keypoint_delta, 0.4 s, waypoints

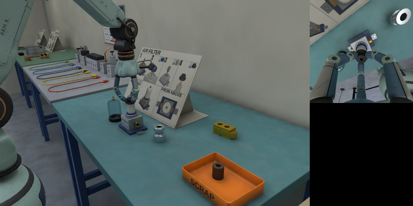R -112 308 894, 0 100 0, -42 0 -91, 25, tips 0 -19 147, 17 10 146, -20 10 146. Base. Camera 439, -2 35 94, 100 6 0

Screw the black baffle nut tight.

R499499500463501516537501484t500492500i508504500m495503500 B500500500
